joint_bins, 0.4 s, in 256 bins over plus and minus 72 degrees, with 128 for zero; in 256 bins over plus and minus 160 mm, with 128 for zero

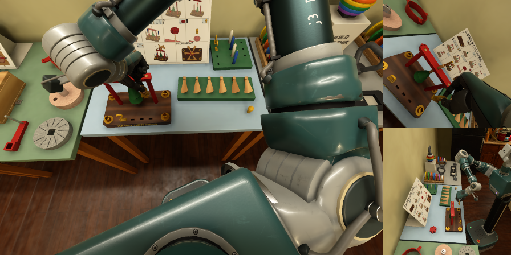R joints 118 17 -111 120 78 -92 105, 447 -6 1019, -6 -28 -96, 98 -17 -1, 0, tips 15 39 125, 16 56 125, 6 44 72, -10 40 64, -21 39 57. Torso joints 681. Base. Camera 108 -26 1380, 38 -17 -91, -40 -92 0

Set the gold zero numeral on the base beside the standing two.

106 100 124 96 126 123 147 0 128 128 128 128 128 128 128 128 128 128 128 128 128 128 128 129 128 128 128
